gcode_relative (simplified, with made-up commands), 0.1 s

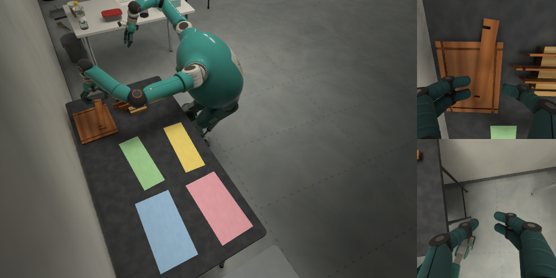R 481 -250 176, 34 11 -93, 28 -96 -1, 27, tips 0 -22 145, 12 21 147, -12 21 146. L 634 227 116, 5 -2 -100, -94 -34 -4, 48, tips 0 33 130, 12 -32 130, -12 -32 130. Base. Camera 201 1364 1136, -12 -61 -78, -99 13 4

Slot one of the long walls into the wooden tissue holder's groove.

T1 G91 G1 X0.0 Y0.0 Z0.0 A0.0 B0.0 C0.0 S26.6
T2 G91 G1 X3.2 Y-4.1 Z-11.4 A0.5 B0.8 C-1.5 S48.2
